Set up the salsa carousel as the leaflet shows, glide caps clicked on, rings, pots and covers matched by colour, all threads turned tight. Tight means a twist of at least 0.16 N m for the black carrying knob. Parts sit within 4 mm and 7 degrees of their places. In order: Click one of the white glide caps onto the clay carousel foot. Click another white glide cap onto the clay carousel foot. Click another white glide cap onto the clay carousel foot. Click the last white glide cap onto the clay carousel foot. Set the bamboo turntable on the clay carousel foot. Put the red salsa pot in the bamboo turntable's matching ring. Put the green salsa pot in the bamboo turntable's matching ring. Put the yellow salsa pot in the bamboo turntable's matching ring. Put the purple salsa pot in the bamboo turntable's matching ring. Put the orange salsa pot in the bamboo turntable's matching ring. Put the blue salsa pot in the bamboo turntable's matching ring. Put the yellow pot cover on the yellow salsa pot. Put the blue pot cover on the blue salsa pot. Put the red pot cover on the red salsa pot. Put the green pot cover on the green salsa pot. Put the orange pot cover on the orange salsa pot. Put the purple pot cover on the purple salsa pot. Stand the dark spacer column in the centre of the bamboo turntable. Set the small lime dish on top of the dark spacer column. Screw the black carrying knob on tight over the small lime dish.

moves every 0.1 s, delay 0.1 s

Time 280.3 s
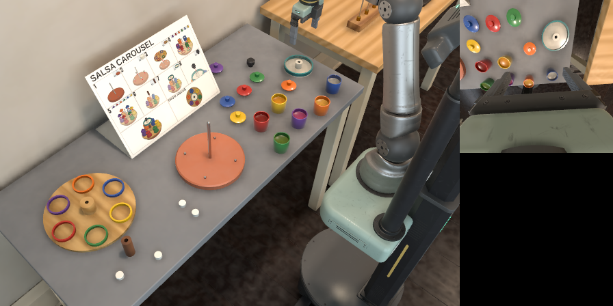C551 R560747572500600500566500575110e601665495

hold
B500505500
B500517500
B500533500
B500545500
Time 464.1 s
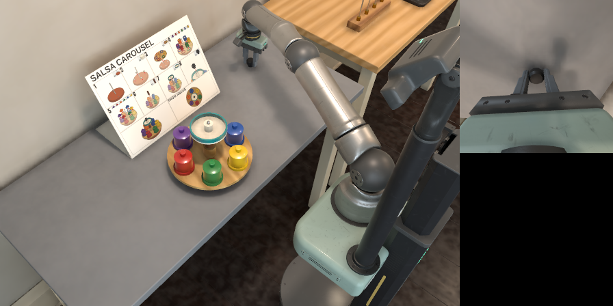C551 R518801599500600500415500553030e551724516

R498480495500499500500
R495476483500495500500
R492478470500489500500e493458476
R488477461500486500500e492454469
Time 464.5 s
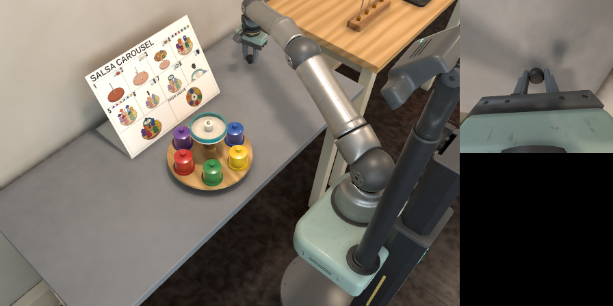C551 R516793594500600500412500548030e550712510

R486478455500484500500
R486479453499484500500
R486479452499484500500
R486480453500483499500
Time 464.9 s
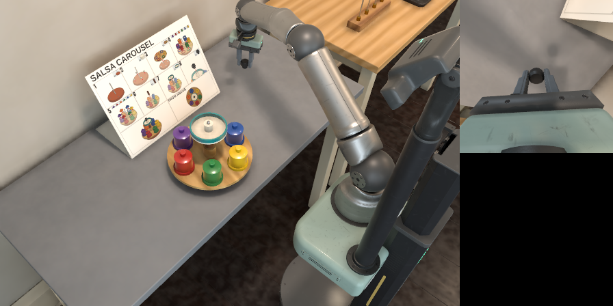C551 R510783574499600500403499526030e549693495

R486479452500483499500
R486479453499484500500
R486479453499484500500
R486480453499483500500e506478469
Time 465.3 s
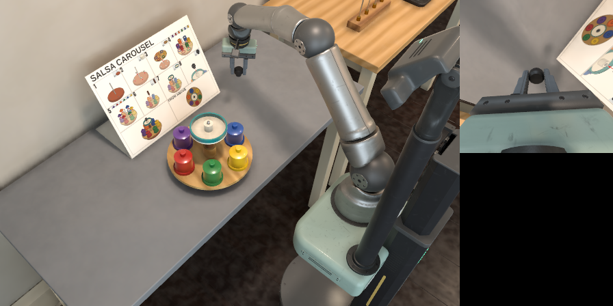C551 R504774553500600500400500500030e552680481

R485480453499483500500
R485479453500484500500
R486479453500484499500
R486479453500484499500
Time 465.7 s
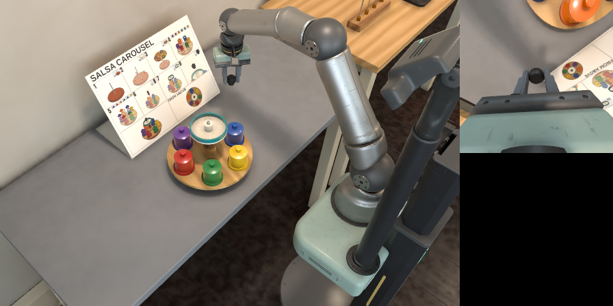C551 R498765531500600500403500475030e556672468

R486480453499484500500
R486480452499484500500
R486480453500484500500
R485479453500483500500
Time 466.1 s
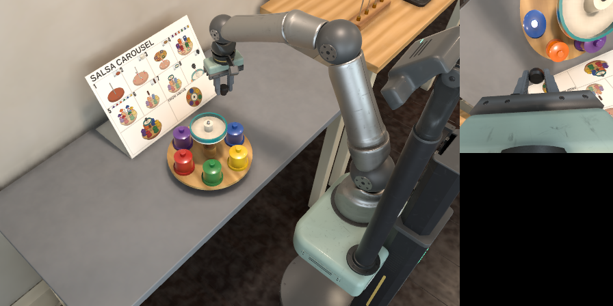C551 R492756510500600500413500452030e562666459

R486479453499483500500
R486480453499484500500
R486481455500485500500
R489485465500488500500
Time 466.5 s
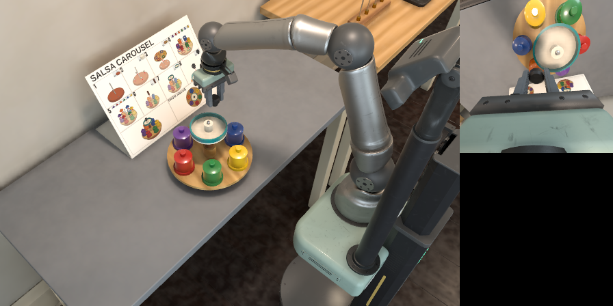C551 R486747489500600500428500431030e565664452

R493489476500492500500
R497495488499496500500
R499499496
hold
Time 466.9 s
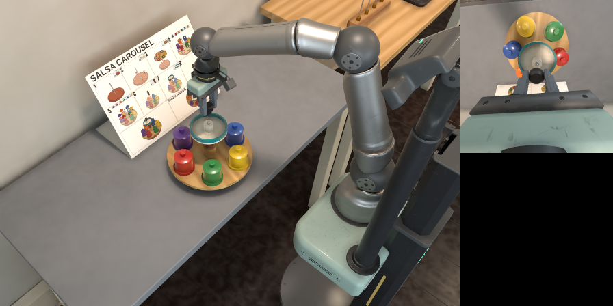C551 R483743480500600500435500424030e566663450

hold
hold
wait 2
R500508500
R500516500
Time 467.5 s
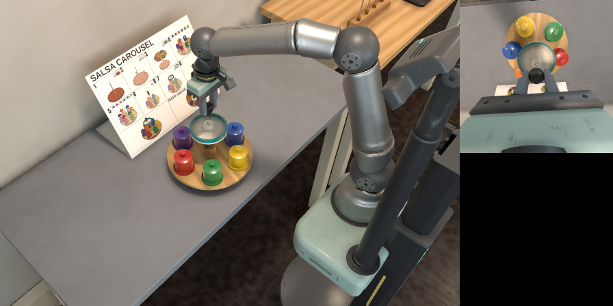C551 R483744480500600500435500424030e566663450

R500519500
R500517499
R500513499
R500508500
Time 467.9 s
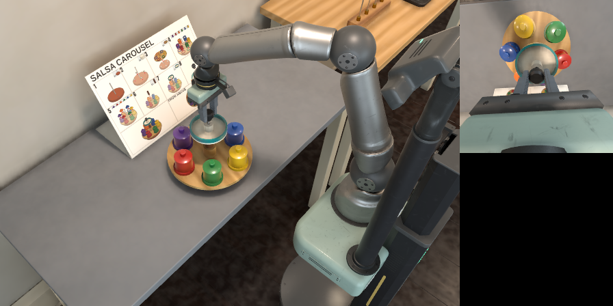C551 R483751480500600500435500424030e564664451

R500504500
hold
R500501500500500500500
hold
R500501500500502500500
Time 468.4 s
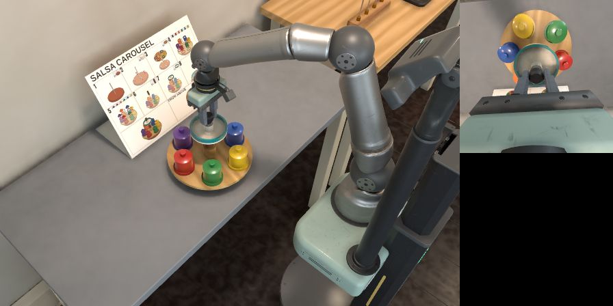C551 R483752480500600500435500424030e564664451

R500501500500516500500
R500501500500531500500
R500501500500543500500
R500501500500551500500
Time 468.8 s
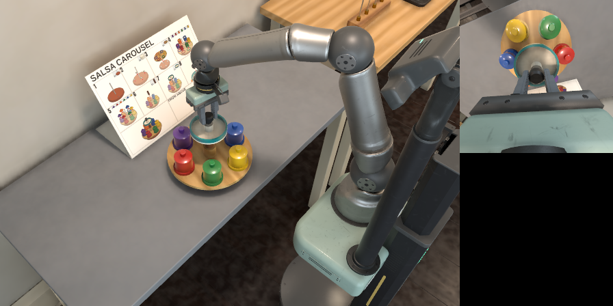C551 R483752480500600500410500457030e563664450

R501501500500553500500
R501501501500553500500e497500493
R501501501500554500500
R501501500500554500500
